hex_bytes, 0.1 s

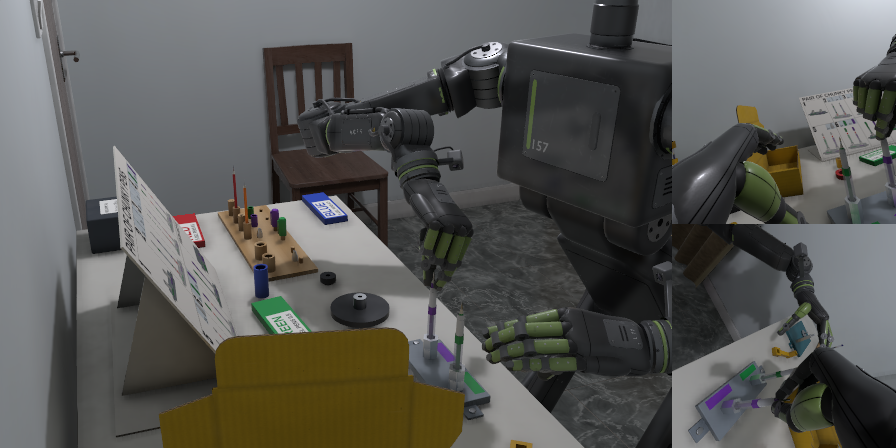R 136 460 860, -22 94 -26, 62 -8 -78, 0, tips 15 38 125, 16 55 126, 7 44 67, -10 41 60, -20 40 55. L 219 478 696, -72 61 32, 69 66 30, 96, tips 15 12 123, 21 -106 124, 4 -106 125, -13 -107 122, -28 -104 102. Base. Camera 600, 0 40 92, 100 1 0

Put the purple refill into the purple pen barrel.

800800800800800800FFF8008008008008008008008008008008008008008008008038027FD800800800000800800800800800800800800800800800800800800800800800800
